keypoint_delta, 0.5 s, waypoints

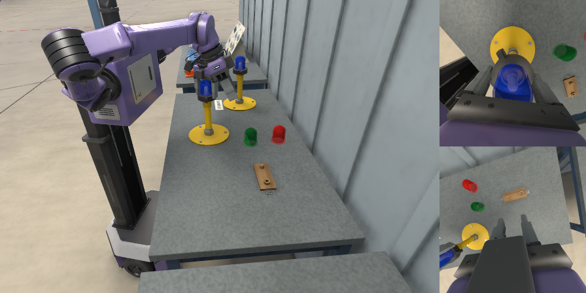R 31 315 768, 42 91 -1, -1 0 -100, 36. L -71 440 1082, 0 100 0, 82 0 -58, 83. Base. Camera 1418, -2 56 83, 100 3 0

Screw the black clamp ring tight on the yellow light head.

R501500499498500502500500502 L500500500458500476543500524 B500500500
